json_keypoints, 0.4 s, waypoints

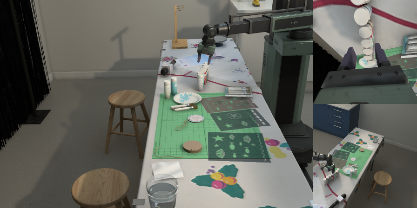R 267 -611 890, -4 -16 -99, 25 95 -17, 50. Base. Camera 2231 -740 1551, -90 -8 -43, -6 100 -5
{"arm": {"points": [272.1, -591.4, 1008.3, 258.1, -644.5, 896.0, 275.6, -577.9, 884.1]}, "base": [0.0, 0.0, 0.000]}

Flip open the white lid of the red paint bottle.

{"arm": {"points": [272.1, -591.4, 963.7, 258.1, -644.5, 851.4, 275.6, -577.9, 839.5]}}
